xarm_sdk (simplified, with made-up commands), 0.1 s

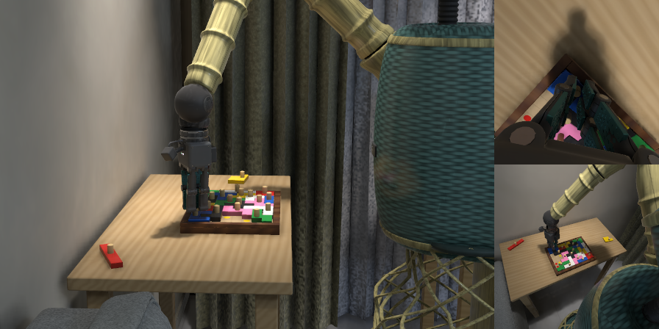R 612 48 59, 0 1 -100, 46 -89 0, 13. Camera 406 1597 502, 5 -97 -22, -100 -5 0
arm.set_servo_cartesian([612.2, 47.7, 59.0, -179.7, -0.2, 27.3])
arm.set_gripper_position(98)

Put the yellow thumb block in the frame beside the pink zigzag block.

arm.set_servo_cartesian([611.7, 41.5, 71.8, -179.7, -0.2, 27.8])
arm.set_gripper_position(95)
